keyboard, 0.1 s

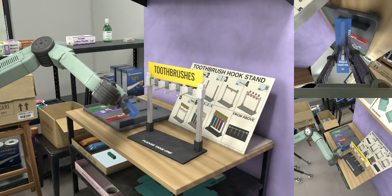R -108 368 1167, 14 40 91, -74 65 -17, 22. Base. Camera 1350, 0 29 96, 100 0 0

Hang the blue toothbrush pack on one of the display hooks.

> d3 r2 s8 i2 e3 j2 x2
